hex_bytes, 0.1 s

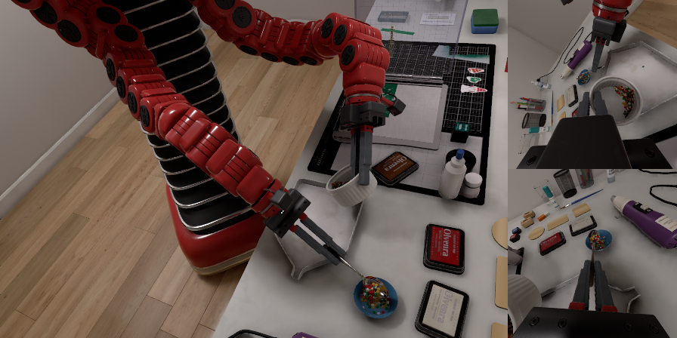R 33 600 327, 65 61 -44, -73 33 -60, 7. L 97 536 442, -18 55 -81, -56 62 55, 9. Camera 646, -14 72 68, 98 19 0

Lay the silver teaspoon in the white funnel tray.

80F7EB80887D7CA8BEFF0800800800800800800FFF
